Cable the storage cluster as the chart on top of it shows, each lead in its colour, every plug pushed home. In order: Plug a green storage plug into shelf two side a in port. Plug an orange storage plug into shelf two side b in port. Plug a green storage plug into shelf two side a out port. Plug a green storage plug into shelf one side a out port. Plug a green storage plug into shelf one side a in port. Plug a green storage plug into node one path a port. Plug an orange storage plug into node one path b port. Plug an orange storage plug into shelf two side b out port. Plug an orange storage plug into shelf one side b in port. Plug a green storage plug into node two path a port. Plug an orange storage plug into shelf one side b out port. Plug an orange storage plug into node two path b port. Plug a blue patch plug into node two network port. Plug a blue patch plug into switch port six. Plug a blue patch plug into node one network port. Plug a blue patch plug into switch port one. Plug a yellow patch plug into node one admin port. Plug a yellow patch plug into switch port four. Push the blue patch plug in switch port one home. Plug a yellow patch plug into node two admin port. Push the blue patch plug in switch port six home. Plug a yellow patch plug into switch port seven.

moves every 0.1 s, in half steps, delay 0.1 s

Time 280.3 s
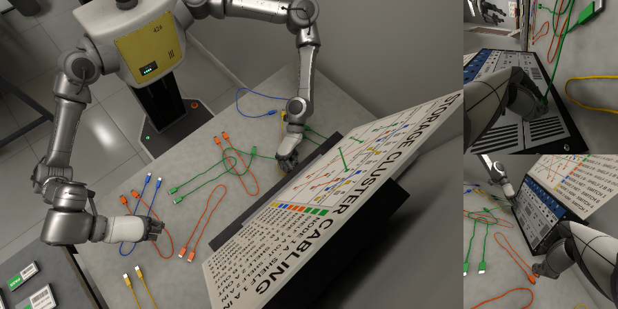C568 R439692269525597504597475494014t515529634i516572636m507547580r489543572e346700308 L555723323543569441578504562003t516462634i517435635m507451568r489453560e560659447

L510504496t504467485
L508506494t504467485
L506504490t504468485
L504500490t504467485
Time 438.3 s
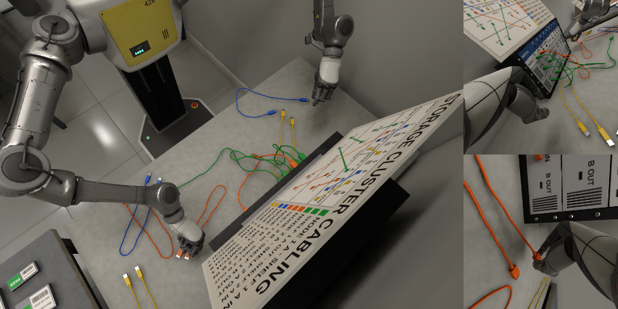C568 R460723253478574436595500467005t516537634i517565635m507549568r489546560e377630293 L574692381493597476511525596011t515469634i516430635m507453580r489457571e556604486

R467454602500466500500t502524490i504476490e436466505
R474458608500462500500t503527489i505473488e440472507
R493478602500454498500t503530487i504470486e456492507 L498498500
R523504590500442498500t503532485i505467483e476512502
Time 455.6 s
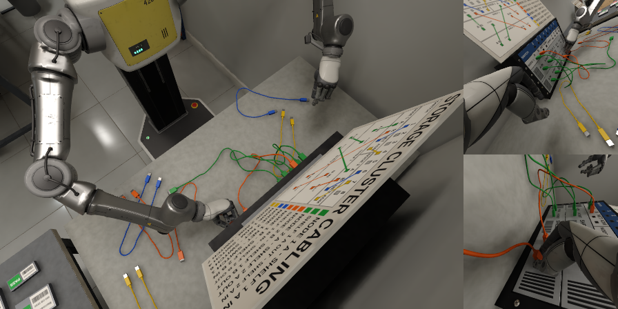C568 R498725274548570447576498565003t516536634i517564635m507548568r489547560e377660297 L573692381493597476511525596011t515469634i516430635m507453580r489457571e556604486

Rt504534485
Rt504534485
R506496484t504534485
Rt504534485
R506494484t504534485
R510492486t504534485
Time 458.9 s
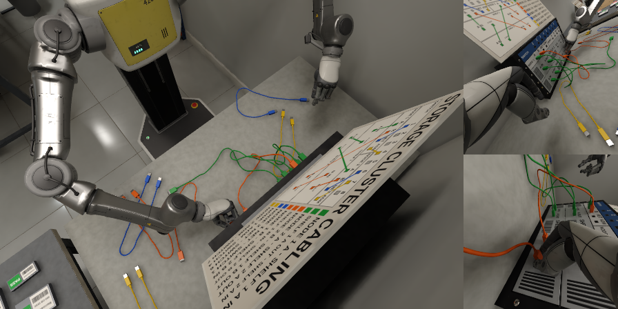C568 R498725273548571448576498565003t516537634i517564636m507548568r489547560e378659297 L573692382493597476511525596011t515469634i516430635m507453580r489457571e556604486

Rt504533485
R514494482t504533485
Rt504533485
Rt504533485
Rt504533485
Rt504533485
Rt504533485
R512494480t504533485
R510494478t504533485
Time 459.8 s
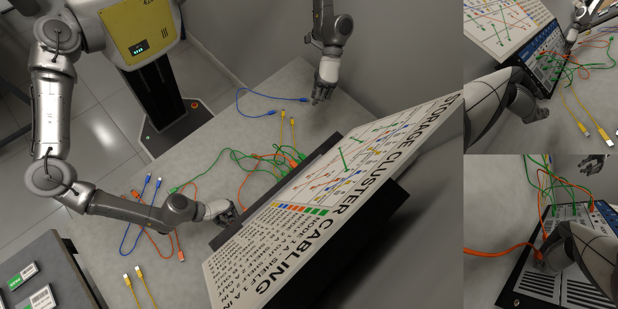C568 R498725274547571448576497565003t516537634i517564636m507548568r489547560e378659297 L573692381493597476511525596011t515469634i516430635m507453580r489457571e556604486

R512492480t504533485
R514490482t504533485
R518492484t504533485
R520494484t504533485
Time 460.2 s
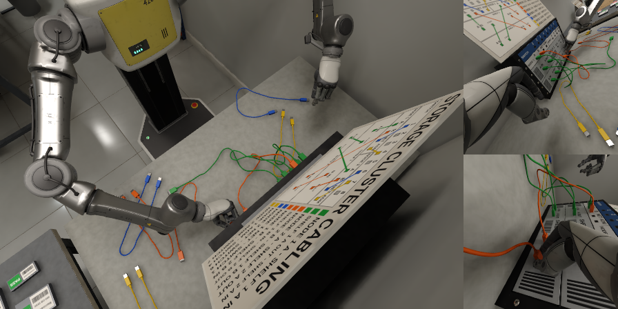C568 R498725273547571448576497565003t516537634i517564636m507548568r489547560e378659297 L573692381493597476511525596011t515469634i516430635m507453580r489457571e556604486

R518496484t504533485
R516500480t504533485
R512498478t504533485
R512496476t504533485
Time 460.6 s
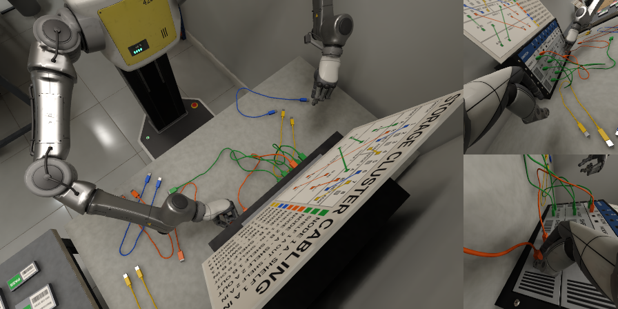C568 R498725273547570447576497565003t516537634i517564636m507548568r489547560e378659297 L573691381493597476512525596011t515469634i516430635m507453580r489457571e556604486

R514492478t504533485
R516490480t504533485
Rt504533485
R516494480t504533485
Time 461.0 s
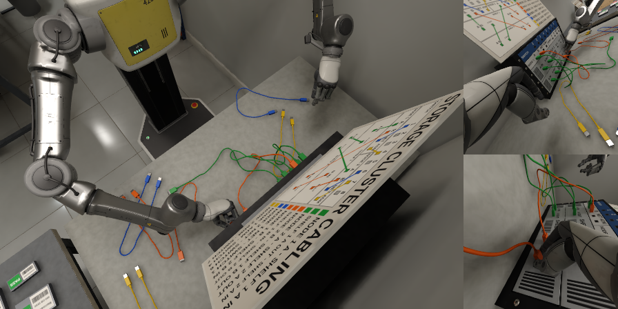C568 R498725273547571448576497565003t516537633i517564636m507548568r489547560e378659297 L573692381493597476511525596011t515469634i516430635m507453580r489457571e556604486

Rt504533485
Rt504533485
R516494480t504533485
Rt504533485
Rt504533485
Rt504533485
R514494476t504533485
Rt504533485
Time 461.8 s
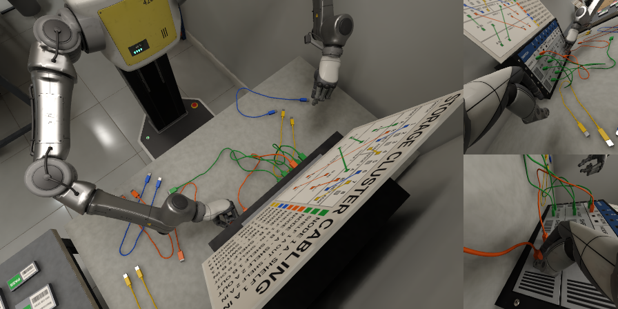C568 R498725273547571448576497565003t516537633i517564636m507548568r489547560e378659297 L573691381493597476511525596011t515469634i516430635m507453580r489457571e556604486

R516490480t504533485
R520492482t504533485
R522494482t504533485
R520498482t504533485
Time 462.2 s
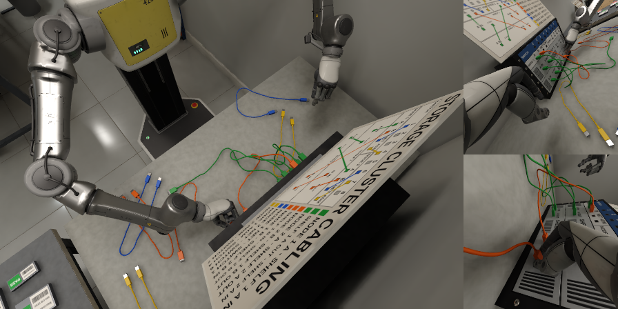C568 R498725273547571448576497565003t516537634i517564636m507548568r489547560e378659297 L573692381493597476511525596011t515469634i516430635m507453580r489457571e556604486

R518500478t504533485
R516498476t504533485
R514496474t504533485
R516492476t504533485
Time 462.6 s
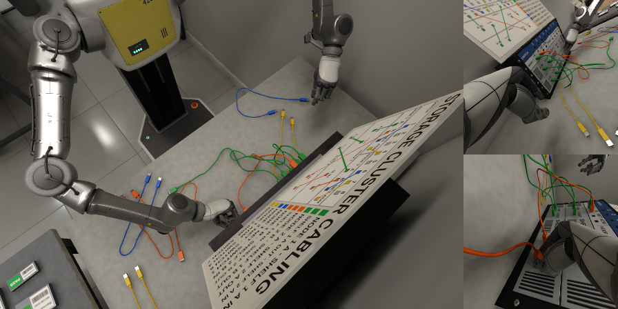C568 R498725273547571447576497565003t516537633i517564636m507548568r489547560e378659297 L573691382493597476512525596011t515469634i516430635m507453580r489457571e556604485

R518490478t504533485
R520492478t504533485
R520494478t504533485
Rt504533485
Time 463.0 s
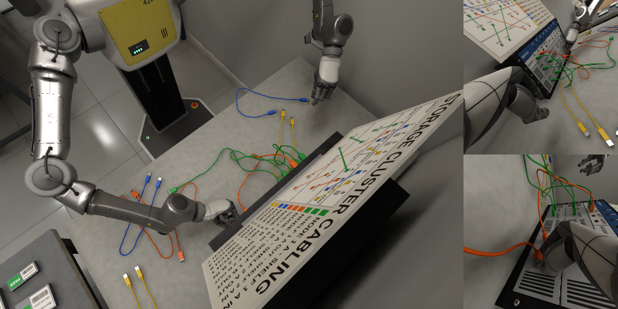C568 R498725273547571448576497565003t516537633i517564636m507548568r489547560e378659297 L573691381493597476511525596011t515469634i516430635m507453580r489457571e556604485

Rt504533485
Rt504533485
Rt504533485
Rt504533485
R518496476t504533485
R516496474t504533485
R518494474t504533485
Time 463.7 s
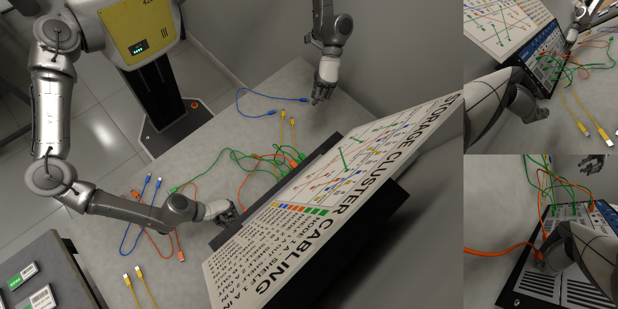C568 R498725273547571448576497565003t516537633i517564636m507548568r489547560e378659297 L573691381493597476511525596011t515469634i516430635m507453580r489457571e556604485

R520490476t504533485
R522492478t504533485
R524494480t504533485
R524498478t504533485
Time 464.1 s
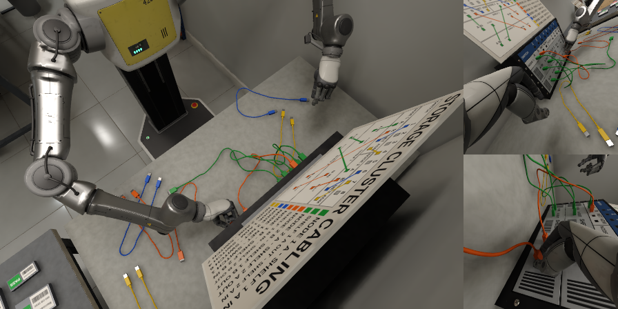C568 R498725273547571448576497565003t516537633i517564636m507548568r489547560e378659297 L573691381493597476512525596011t515469634i516430635m507453580r489457571e556604485

R520500476t504533485
R518498474t504533485
R516496472t504533485
R518494472t504533485
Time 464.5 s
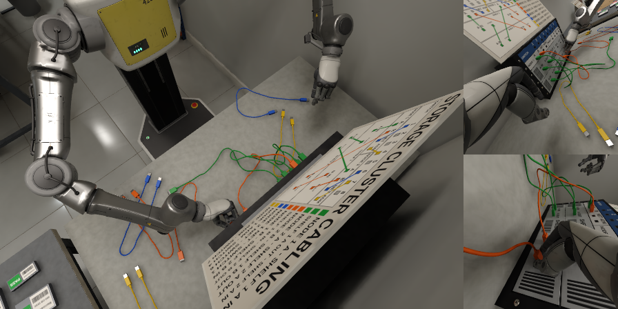C568 R498725273547571448576497565003t516537633i517564636m507548568r489547560e378659297 L573691382493597476511525596011t515469634i516430635m507453580r489457571e556604485

R522490474t504533485
R522492476t504533485
R522494476t504533485
Rt504533485
Rt504533485
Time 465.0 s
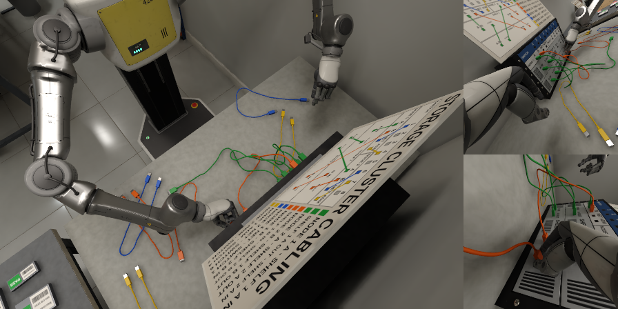C568 R498725273547571448576497565003t516537633i517564636m507548568r489547560e378659297 L573691381493597476512525596011t515469634i516430635m507453580r489457571e556604485

Rt504533485
Rt504533485
Rt504533485
R516496480t504533485
R510498488t504533485
R504498496t504533485
R498500502t504533485
R496500504t504533485
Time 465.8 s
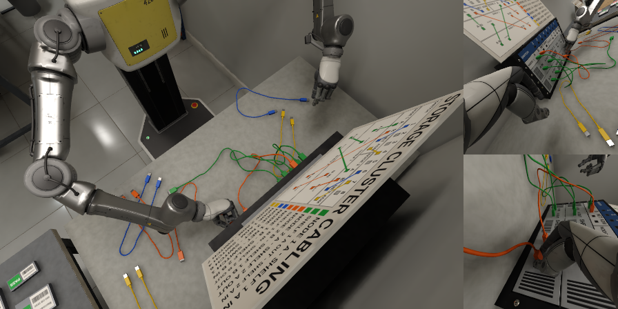C568 R498725274548570447576498565003t516537633i517564636m507548568r489547560e377659297 L573692381493597476511525596011t515469634i516430635m507453580r489457571e556604486

Rt504533485
Rt504534485
Rt504534485
Rt503531487i506469485
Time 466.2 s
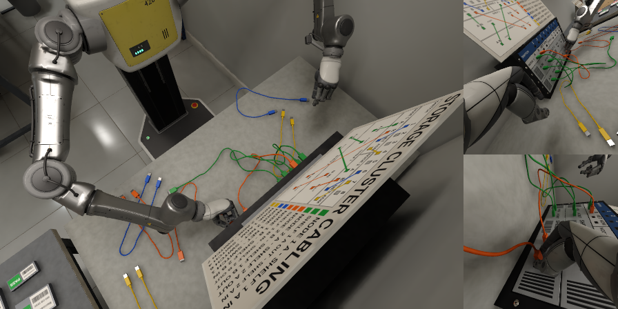C568 R498725274548570447576498565003t516537634i517564636m507548568r489547560e377659297 L574692381493597476511525596011t515469634i516430635m507453580r489457571e556604486

Rt501514496i502485495
Rt500500499i500501500
Rt500499500
hold
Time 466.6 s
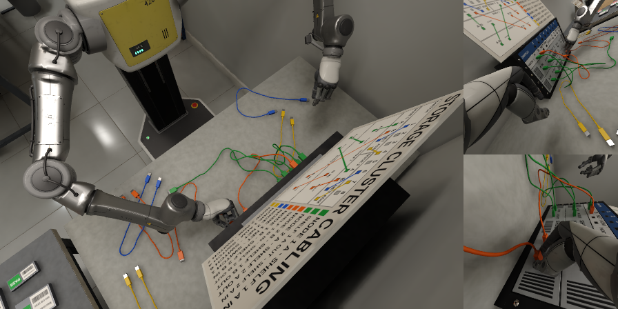C568 R498725274548569447575498566006t516535634i517566636m507548568r489547560e376659297 L573692381493597476511525596011t515469634i516430635m507453580r489457571e556604486

Ri500500499
Rt500499500i500501500
Rt499496499i499504499m500499502r500499502
Rt499495500i499505500m500500504r500498505
Rt500497500i500503500m500499505r500497507
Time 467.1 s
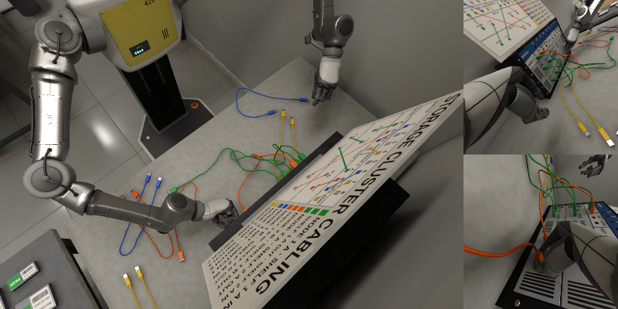C568 R498725274548570447575498566010t516532634i516569635m507548569r489546561e376659297 L573692381493597476511525596011t515469634i516430635m507453580r489457571e556604486

Rm500499508r500498507
R496494506t500501500i500499500r500499506
R492490512m499500505
R490492512
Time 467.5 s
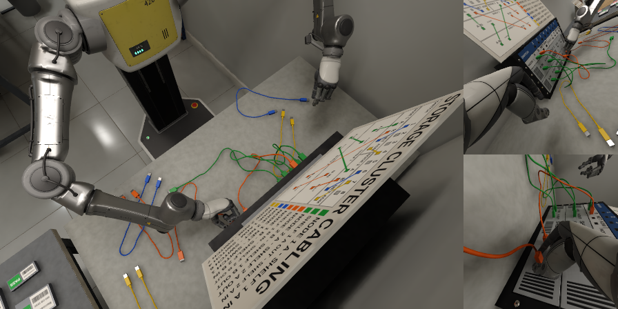C568 R497725275548569447575498566012t515530634i516571636m507546577r489543570e376659297 L573692381493597476511525596011t515469634i516430635m507453580r489457571e556604486

Rm500500502
Rm500500502
hold
hold
hold
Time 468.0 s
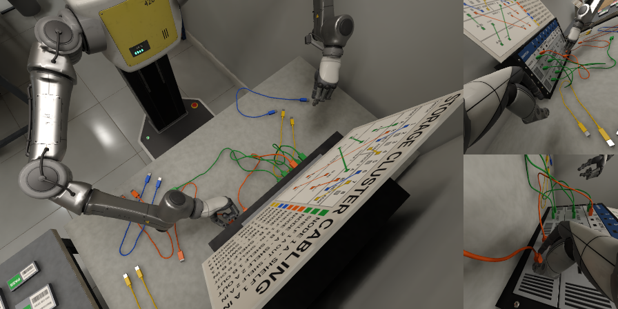C568 R497724276548570447575498566012t515531634i516571636m507546580r489544571e375657296 L573692381493597476511525596011t515469634i516430635m507453580r489457571e556604486

R498496500
hold
R498496500
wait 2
Rt500499501i500499500
Rt500502501i500495500
Rt501504500
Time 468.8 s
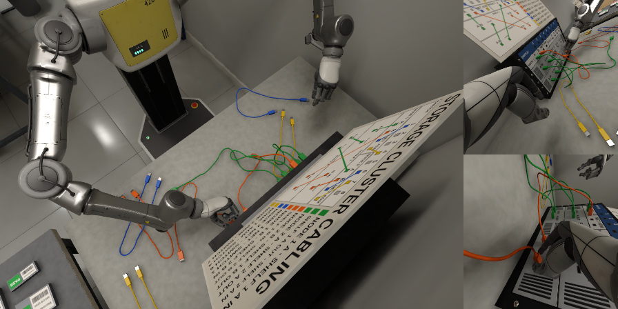C568 R497724276548570447575498566012t515531634i516570636m507546580r489544571e375657296 L573692381493597476511525596011t515469634i516430635m507453580r489457571e556604486

Rt501506500i501494500
Rt501506500i501494500
Rt500499500i501494500
Rt501509497i501490497
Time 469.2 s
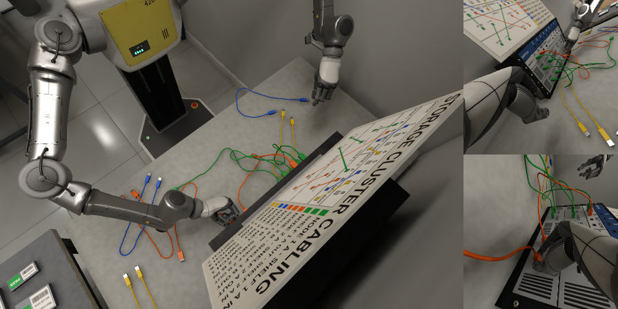C568 R497724276548570447575498566006t516534635i517565636m507547580r489544571e375657296 L573692381493597476511525596011t515469634i516430635m507453580r489457571e556604486

Rt503523491i504478490m500500497r500500497
Rt504536484i506469483
Rt504536484m500500496r500500497
Rt504535484i505469484m500500497r500500497
